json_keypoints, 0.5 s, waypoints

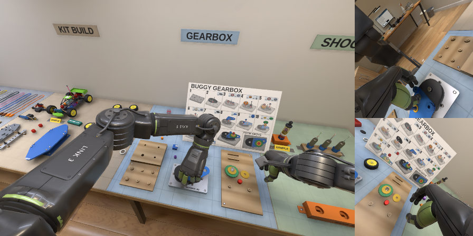R 456 -234 114, -1 -1 -100, 100 0 -1, 30, tips 15 25 124, 24 69 126, 6 69 125, -10 40 66, -21 39 59. L 415 39 67, 1 -1 -100, 94 -34 1, 24, tips 15 -28 124, 24 -67 125, 6 -67 125, -10 -40 65, -21 -39 59. Base. Camera 107 15 624, 74 16 -65, 21 -98 0
{"right": {"points": [457.1, -233.4, 233.7, 431.1, -234.1, 113.9, 480.9, -234.2, 113.5], "thumb": [15.4, 24.6, 124.5], "index": [23.6, 69.3, 125.6], "middle": [6.4, 69.3, 125.2], "ring": [-9.5, 40.1, 65.8], "little": [-21.4, 39.0, 59.3]}, "left": {"points": [413.6, 40.4, 187.1, 435.4, 32.0, 67.4, 394.1, 46.7, 66.9], "thumb": [14.9, -27.9, 124.1], "index": [23.7, -66.7, 125.4], "middle": [6.5, -66.7, 125.0], "ring": [-9.5, -40.1, 65.4], "little": [-21.4, -39.1, 59.5]}, "base": [0.0, 0.0, 0.000]}

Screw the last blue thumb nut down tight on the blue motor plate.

{"right": {"points": [457.0, -233.3, 233.6, 430.9, -234.0, 113.9, 481.0, -234.1, 113.4], "thumb": [15.7, 24.3, 124.3], "index": [23.7, 69.3, 125.6], "middle": [6.5, 69.0, 125.6], "ring": [-9.6, 40.2, 65.4], "little": [-21.2, 39.1, 58.9]}, "left": {"points": [412.1, 42.6, 187.0, 428.3, 58.0, 67.1, 398.5, 26.2, 66.9], "thumb": [15.0, -28.1, 124.0], "middle": [6.4, -66.3, 124.9], "ring": [-9.5, -40.1, 65.9], "little": [-21.0, -39.2, 58.9]}}
